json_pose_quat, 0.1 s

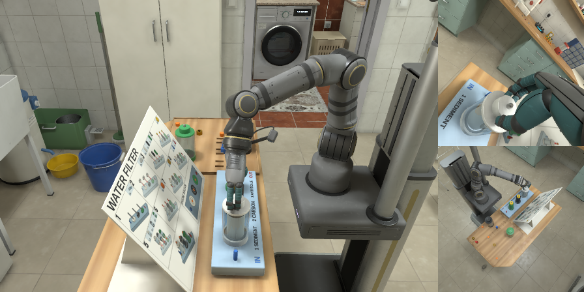R 381 306 162, -1 -2 -100, 22 98 -2, 30, tips 12 18 104, 20 61 105, 5 61 105. Base. Camera 408 883 684, 2 -84 -55, -100 -2 0
{"arm": {"position": [0.381, 0.306, 0.162], "rotation": [0.002, -0.111, -0.994, 0.012], "gripper": 0.030, "thumb": [0.012, 0.018, 0.104], "index": [0.020, 0.061, 0.105], "middle": [0.005, 0.061, 0.105]}, "base": [0.000, 0.000, 0.000]}

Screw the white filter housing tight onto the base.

{"arm": {"position": [0.380, 0.306, 0.162], "rotation": [0.000, -0.397, -0.918, 0.003], "gripper": 0.016, "thumb": [0.015, 0.026, 0.103], "index": [0.019, 0.057, 0.105], "middle": [0.005, 0.057, 0.105]}}
